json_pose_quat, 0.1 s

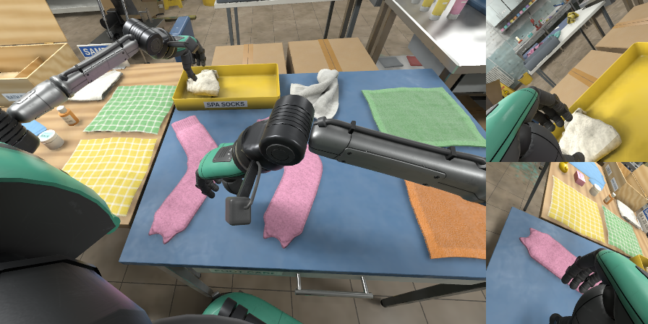R 301 192 896, 0 -1 -100, -7 100 -1, 43, tips 15 18 124, 21 76 125, 4 76 125, -12 77 122, -28 79 109. L 637 493 911, 26 4 -96, -95 -16 -27, 44, tips 15 -17 125, 21 -76 125, 4 -76 125, -12 -77 122, -28 -78 109. Base. Head 29 45. Camera 148 39 1271, 51 34 -79, 47 -88 -7
{"right": {"position": [0.301, 0.192, 0.896], "rotation": [0.002, 0.037, -0.999, 0.006], "gripper": 0.043, "thumb": [0.015, 0.018, 0.124], "index": [0.021, 0.076, 0.125], "middle": [0.004, 0.076, 0.125], "ring": [-0.012, 0.077, 0.122], "little": [-0.028, 0.079, 0.109]}, "left": {"position": [0.637, 0.493, 0.911], "rotation": [0.103, -0.755, 0.641, -0.087], "gripper": 0.044, "thumb": [0.015, -0.017, 0.125], "index": [0.021, -0.076, 0.125], "middle": [0.004, -0.076, 0.125], "ring": [-0.012, -0.077, 0.122], "little": [-0.028, -0.078, 0.109]}, "base": [0.000, 0.000, 0.000], "head": [0.498, 0.781]}

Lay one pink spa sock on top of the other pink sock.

{"right": {"position": [0.288, 0.210, 0.893], "rotation": [0.002, 0.036, -0.999, 0.004], "thumb": [0.015, 0.017, 0.125], "index": [0.021, 0.076, 0.126], "ring": [-0.012, 0.076, 0.122], "little": [-0.027, 0.079, 0.109]}, "left": {"position": [0.614, 0.489, 0.912], "rotation": [0.079, -0.710, 0.695, -0.078], "gripper": 0.045, "index": [0.021, -0.076, 0.126]}}
